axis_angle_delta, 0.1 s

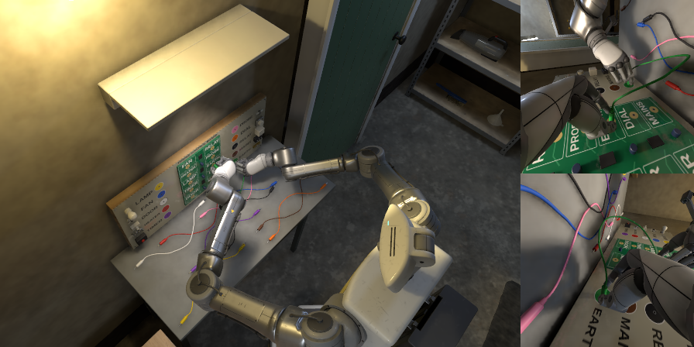R 808 -179 70, 88 3 -48, -4 100 0, 8, tips 16 33 134, 16 68 136, 7 46 76, -11 45 68. L 806 -51 182, 83 -8 -55, 10 100 0, 8, tips 16 -33 134, 18 -68 136, 7 -48 76, -11 -45 67. Base. Camera 113 529 1492, 35 -43 -83, -72 -69 6

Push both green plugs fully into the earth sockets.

right position: 0.0 0.0 0.0; gripper: 0.8; thumb: 0.0 0.0 0.0; index: 0.0 -0.1 0.0; middle: 0.0 0.1 0.4; ring: 0.0 -0.1 0.3
left position: 0.0 0.0 0.0; gripper: 0.8; thumb: 0.0 0.0 -0.1; index: -0.1 0.0 0.0; middle: 0.0 0.1 0.4; ring: 0.0 0.1 0.4
